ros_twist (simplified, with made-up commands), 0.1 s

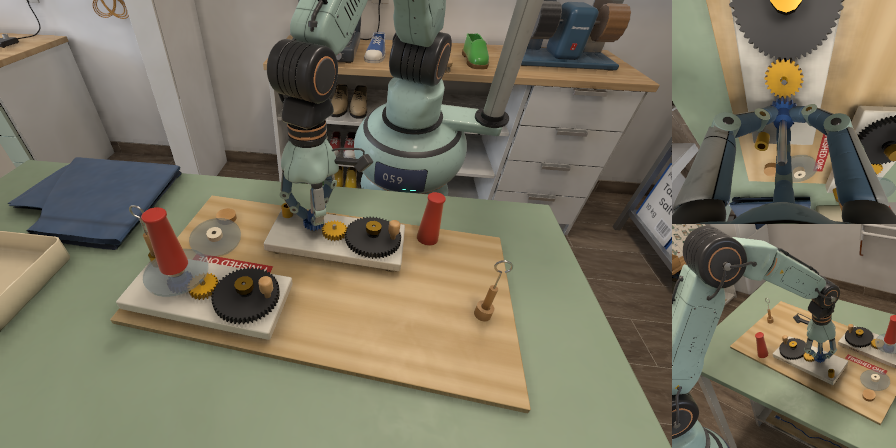R 438 -108 902, -2 2 -100, 92 -40 -2, 15, tips 0 -16 146, 13 8 146, -14 7 145. Base. Camera 924 84 1318, -73 -22 -65, -30 95 1

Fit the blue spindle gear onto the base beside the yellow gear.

twist: {linear: {x: 0.003, y: -0.002, z: -0.046}, angular: {x: 0.00, y: 0.00, z: 0.00}}
gripper: {position: 0.000}
thumb: {thumb_x: 0.000, thumb_y: 0.000, thumb_z: 0.000}
index: {index_x: 0.000, index_y: 0.000, index_z: 0.000}
middle: {middle_x: 0.000, middle_y: 0.000, middle_z: 0.000}
cmd_vel: {linear: {x: 0.000, y: 0.000}, angular: {z: 0.00}}
